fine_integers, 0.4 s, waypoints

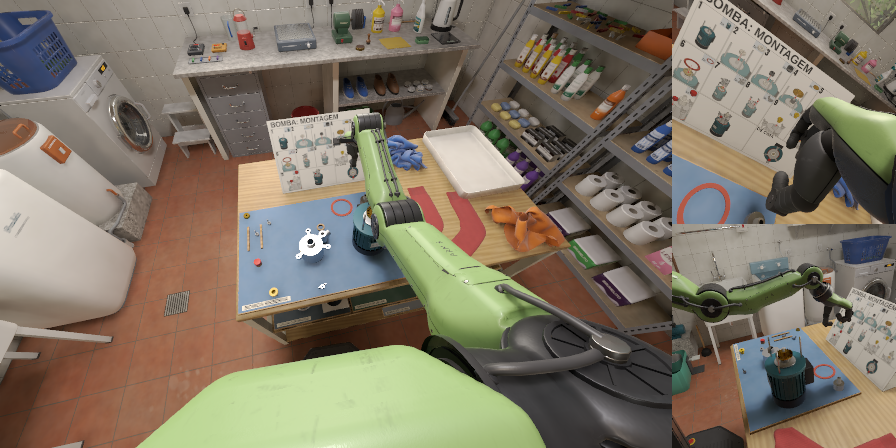R 742 -155 241, 0 0 -100, 100 0 0, 20, tips 17 22 106, 17 71 108, 6 43 74, -10 40 66. Base. Head -8 57. Camera 120 -11 798, 54 -8 -84, -15 -99 0
74223,-15479,24110,22204,22201,39,1959,1685,2232,10606,1679,7057,10764,636,4325,7418,-1025,4011,6571,0,0,0,-1468,9932

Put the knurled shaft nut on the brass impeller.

74228,-15453,24095,22251,22172,63,2025,1683,2218,10605,1667,7053,10766,638,4326,7427,-1027,4010,6580,2,0,2222,-1478,9933
